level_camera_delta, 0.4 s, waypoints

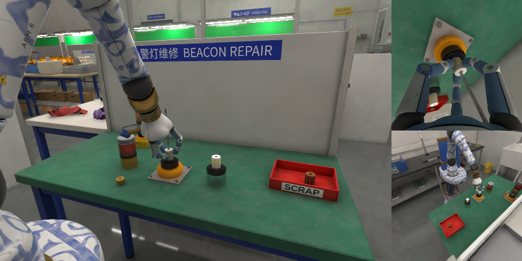R -100 309 681, 18 91 37, 36 -41 84, 24, tips 0 -15 146, 18 11 147, -20 12 147. Base. Camera 389, -1 33 94, 100 3 0

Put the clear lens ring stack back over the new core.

R500498500500500500515t500489500i505503500m495503499 B500500500
